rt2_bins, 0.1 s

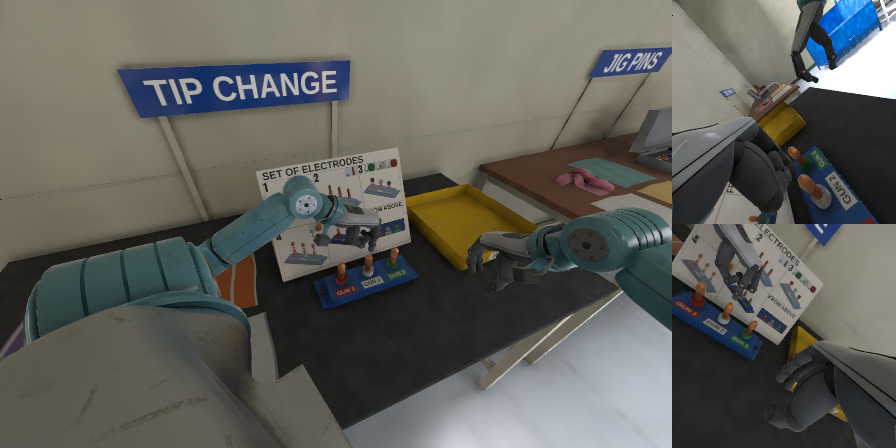R 546 137 157, 0 0 -100, 50 87 0, 35, tips 15 22 124, 21 71 125, 4 72 125. L 448 356 127, 22 -14 -97, -93 27 -25, 0, tips 21 -44 80, 18 -47 124, 6 -43 74. Base. Head 53 39. Camera 124 68 543, 47 62 -63, 80 -61 0

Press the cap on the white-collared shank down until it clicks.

0 128 128 128 128 128 128 162 128 128 128 128 128 128 128 128 128 128 128 128 131 133 129 255 128 128 128 128 128 128 128 128 128 128 128 128 128 128
